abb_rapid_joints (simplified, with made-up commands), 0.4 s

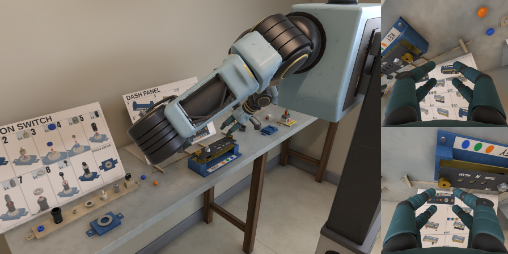R joints 3 36 -42 116 4 -64 -45, 445 -146 935, 58 9 -81, -15 99 0, 31, tips 19 -23 131, 19 23 131, -19 23 131, -19 -23 131. L joints 35 49 -67 107 37 -49 -65, 482 130 950, 44 -31 -84, 58 82 0, 31, tips 19 23 131, 19 -24 132, -19 -23 131, -19 23 131. Torso joints 876. Base. Camera -182 717 1454, 63 -64 -44, -71 -71 1
T_ROB_R: MoveAbsJ [2.6,36.4,-42.2,115.5,3.5,-63.8,-45.2], v10, fine, tool0;
T_ROB_R: g_MoveTo 30.7;
T_ROB_R: Set_thumb [18.9,-23.4,131.2];
T_ROB_R: Set_index [18.6,23.4,131.4];
T_ROB_R: Set_middle [-18.6,23.2,130.9];
T_ROB_R: Set_ring [-18.6,-23.1,130.9];
T_ROB_L: MoveAbsJ [34.8,49.4,-67.3,107.5,37.3,-49.2,-64.6], v10, fine, tool0;
T_ROB_L: g_MoveTo 31.1;
T_ROB_L: Set_thumb [18.9,23.2,131.0];
T_ROB_L: Set_index [18.6,-24.0,131.6];
T_ROB_L: Set_middle [-18.6,-23.3,130.6];
T_ROB_L: Set_ring [-18.6,22.9,131.0];
Set_torso [876.4];
Set_base [0.0,0.0,0.0];

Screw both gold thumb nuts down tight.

T_ROB_R: MoveAbsJ [8.7,36.9,-44.0,115.2,12.5,-70.6,-54.0], v80, fine, tool0;
T_ROB_R: g_MoveTo 32.6;
T_ROB_R: Set_thumb [18.9,-24.4,131.2];
T_ROB_R: Set_index [18.6,24.4,131.4];
T_ROB_R: Set_middle [-18.6,24.1,130.9];
T_ROB_R: Set_ring [-18.6,-25.0,130.9];
T_ROB_L: MoveAbsJ [31.3,45.4,-61.1,108.4,38.1,-57.9,-42.1], v80, fine, tool0;
T_ROB_L: g_MoveTo 31.7;
T_ROB_L: Set_thumb [18.9,24.3,131.0];
T_ROB_L: Set_index [18.6,-24.1,131.5];
T_ROB_L: Set_middle [-18.6,-24.3,130.6];
T_ROB_L: Set_ring [-18.6,24.9,131.0];
